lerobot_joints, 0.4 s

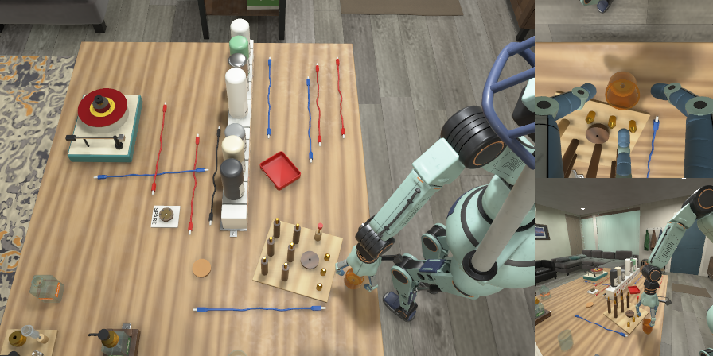R joints -70 36 115 -15 27 -23, 131 427 100, 1 1 -100, -29 96 1, 78, tips 0 -47 147, 40 23 147, -41 24 147. Torso joints 285. Base. Camera -39 936 1469, 37 -34 -87, -68 -74 0
{"j1.pos": -70.1, "j2.pos": 35.7, "j3.pos": 114.9, "j4.pos": -15.3, "j5.pos": 27.3, "j6.pos": -23.1, "grip.pos": 55, "thumb_x.pos": 0.0, "thumb_y.pos": -47.0, "thumb_z.pos": 146.8, "index_x.pos": 40.2, "index_y.pos": 22.8, "index_z.pos": 146.8, "middle_x.pos": -40.9, "middle_y.pos": 23.5, "middle_z.pos": 146.8, "t1.pos": 285.2, "forward.pos": 0.0, "left.pos": 0.0, "turn_left.pos": 0.0}

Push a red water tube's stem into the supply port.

{"j1.pos": -69.6, "j2.pos": 32.9, "j3.pos": 114.6, "j4.pos": -13.9, "j5.pos": 30.2, "j6.pos": -25.2, "grip.pos": 37, "thumb_x.pos": 0.0, "thumb_y.pos": -35.0, "thumb_z.pos": 146.8, "index_x.pos": 29.2, "index_y.pos": 16.8, "index_z.pos": 146.8, "middle_x.pos": -29.8, "middle_y.pos": 16.9, "middle_z.pos": 146.9, "t1.pos": 285.2, "forward.pos": 0.0, "left.pos": 0.0, "turn_left.pos": 0.0}
